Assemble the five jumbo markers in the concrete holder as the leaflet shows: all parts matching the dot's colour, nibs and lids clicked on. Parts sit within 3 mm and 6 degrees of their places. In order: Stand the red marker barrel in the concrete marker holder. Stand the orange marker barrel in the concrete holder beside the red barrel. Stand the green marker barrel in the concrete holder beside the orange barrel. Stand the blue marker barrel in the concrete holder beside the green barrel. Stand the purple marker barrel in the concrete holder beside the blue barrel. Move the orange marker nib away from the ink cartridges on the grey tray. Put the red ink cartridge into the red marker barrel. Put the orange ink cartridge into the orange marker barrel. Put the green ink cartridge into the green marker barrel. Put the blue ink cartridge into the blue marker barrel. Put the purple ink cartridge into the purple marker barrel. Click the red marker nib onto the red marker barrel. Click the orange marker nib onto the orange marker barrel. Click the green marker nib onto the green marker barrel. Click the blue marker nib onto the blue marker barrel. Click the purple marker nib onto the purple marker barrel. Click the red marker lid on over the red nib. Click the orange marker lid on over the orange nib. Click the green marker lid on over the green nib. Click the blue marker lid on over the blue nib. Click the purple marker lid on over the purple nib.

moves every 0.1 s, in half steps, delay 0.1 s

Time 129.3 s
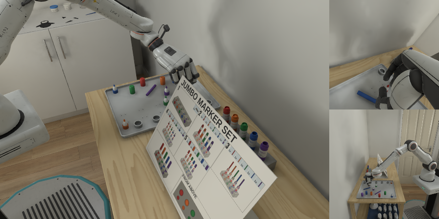C540 R513663490524597496570480432009t524545655i525588656m509562605r486557594l470556584e404548461

hold
hold
hold
hold
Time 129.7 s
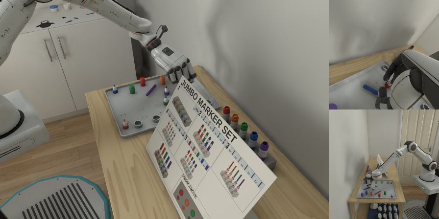C540 R511665493523597497570481432009t524545655i525588656m509562605r486557594l470556584e404549463

R498498498
hold
R500498496
hold
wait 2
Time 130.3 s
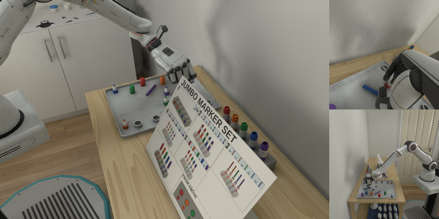C540 R511665493523597497571481432009t524545655i525588656m509562605r486557594l470556584e404549463

R494516498
R490536495500502498500
R492548495
R496544498
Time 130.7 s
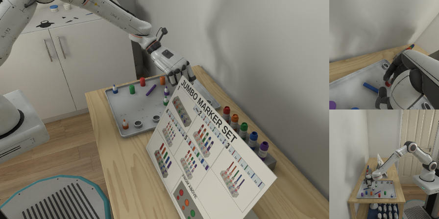C540 R510669493523597497570481431009t524545655i525588656m509562605r486557594l470556584e404551464

R498534498500500500500
R498524498
R500510498
hold
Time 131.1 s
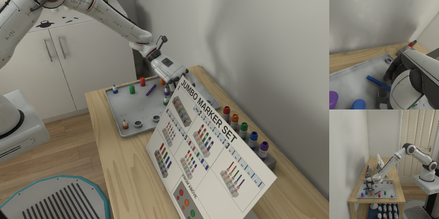C540 R510677493524597496570480431009t524545655i525588656m509562605r486557594l470556584e407555466

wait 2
R498502498t500502500i500497500
Rt500504500i500495500
Rt500504500
Rt500503500i501495500
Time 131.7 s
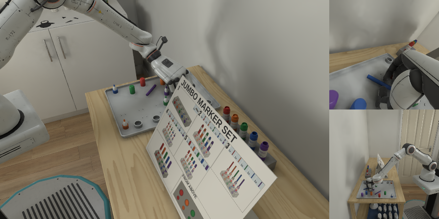C540 R510678492524597497570481431005t525547654i525586657m509562605r486557594l470556584e407555466

Rt500502500i501495500
Rt500502501i501495500
Rt499503501i500495500
Rt500503501i500495500
